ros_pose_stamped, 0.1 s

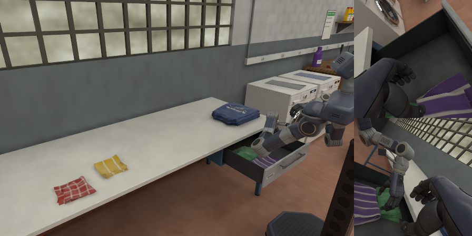R 361 -260 931, 24 44 -87, 40 77 50, 52, tips 15 14 124, 21 81 126, 5 81 125, -12 81 122, -27 83 109. L 410 -88 770, -2 13 -99, -22 97 13, 56, tips 14 -11 124, 21 -83 125, 4 -83 125, -13 -83 122, -28 -86 110. Base. Camera -355 1397 1611, 72 -57 -40, -62 -79 0
right_pose: {position: {x: 0.3612, y: -0.2600, z: 0.9309}, orientation: {x: 0.232, y: 0.937, z: 0.251, w: 0.063}}
right_gripper: {position: 0.0522}
right_thumb: {thumb_x: 0.0149, thumb_y: 0.0137, thumb_z: 0.1245}
right_index: {index_x: 0.0207, index_y: 0.0808, index_z: 0.1256}
right_middle: {middle_x: 0.0045, middle_y: 0.0810, middle_z: 0.1255}
right_ring: {ring_x: -0.0123, ring_y: 0.0809, ring_z: 0.1218}
right_little: {little_x: -0.0274, little_y: 0.0826, little_z: 0.1088}
left_pose: {position: {x: 0.4099, y: -0.0882, z: 0.7696}, orientation: {x: 0.110, y: -0.992, z: -0.065, w: 0.005}}
left_gripper: {position: 0.0564}
left_thumb: {thumb_x: 0.0145, thumb_y: -0.0113, thumb_z: 0.1243}
left_index: {index_x: 0.0212, index_y: -0.0826, index_z: 0.1255}
left_middle: {middle_x: 0.0039, middle_y: -0.0828, middle_z: 0.1252}
left_ring: {ring_x: -0.0129, ring_y: -0.0832, ring_z: 0.1218}
left_little: {little_x: -0.0277, little_y: -0.0859, little_z: 0.1097}
base: {forward: 0.0000, left: 0.0000, turn_left: 0.000}

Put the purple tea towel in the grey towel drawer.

right_pose: {position: {x: 0.3613, y: -0.2604, z: 0.9309}, orientation: {x: 0.232, y: 0.938, z: 0.251, w: 0.064}}
right_gripper: {position: 0.0521}
right_thumb: {thumb_x: 0.0150, thumb_y: 0.0133, thumb_z: 0.1245}
right_index: {index_x: 0.0208, index_y: 0.0811, index_z: 0.1256}
right_middle: {middle_x: 0.0045, middle_y: 0.0808, middle_z: 0.1254}
right_ring: {ring_x: -0.0123, ring_y: 0.0810, ring_z: 0.1218}
right_little: {little_x: -0.0276, little_y: 0.0830, little_z: 0.1089}
left_pose: {position: {x: 0.4157, y: -0.0621, z: 0.7920}, orientation: {x: 0.123, y: -0.991, z: -0.048, w: 0.006}}
left_gripper: {position: 0.0651}
left_thumb: {thumb_x: 0.0154, thumb_y: -0.0053, thumb_z: 0.1243}
left_index: {index_x: 0.0212, index_y: -0.0876, index_z: 0.1255}
left_middle: {middle_x: 0.0039, middle_y: -0.0878, middle_z: 0.1252}
left_ring: {ring_x: -0.0129, ring_y: -0.0882, ring_z: 0.1217}
left_little: {little_x: -0.0277, little_y: -0.0899, little_z: 0.1087}
base: {forward: 0.0002, left: 0.0000, turn_left: 0.000}
